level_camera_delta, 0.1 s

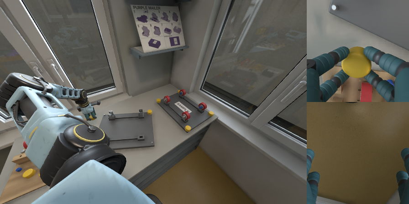R 328 691 -232, 0 100 0, 57 -1 82, 112, tips 19 -66 131, 19 66 131, -19 66 131, -19 -66 131. L -454 582 505, -5 99 10, 47 11 -87, 17, tips 19 15 130, 19 -19 130, -19 -20 130, -19 16 130. Base. Head 44 41. Camera 1340, 0 65 76, 100 0 0

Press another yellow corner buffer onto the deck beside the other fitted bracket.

R500500500500500500500t500500500i500500500m500500500r500500500 L519518556502504500485t500488495i500521491m500522491r500479490 B500500500 E499500
